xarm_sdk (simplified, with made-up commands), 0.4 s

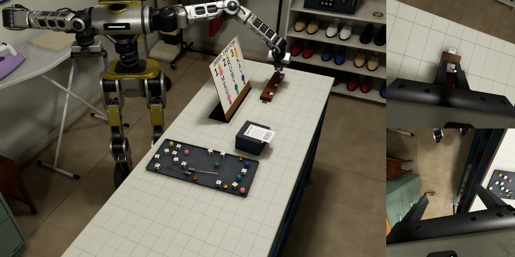R 357 -68 332, 0 0 -100, 0 100 0, 110. L -54 777 74, -44 17 -88, 35 94 0, 17. Base. Camera 1669 393 1113, -77 -4 -64, -2 100 -4
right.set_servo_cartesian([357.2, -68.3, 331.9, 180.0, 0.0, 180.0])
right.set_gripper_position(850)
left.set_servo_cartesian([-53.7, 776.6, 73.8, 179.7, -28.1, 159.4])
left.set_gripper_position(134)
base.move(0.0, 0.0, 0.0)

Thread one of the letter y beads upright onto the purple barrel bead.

right.set_servo_cartesian([357.0, -68.5, 331.8, 180.0, 0.0, 180.0])
left.set_servo_cartesian([-53.5, 776.3, 70.1, 179.7, -28.0, 159.3])
left.set_gripper_position(75)
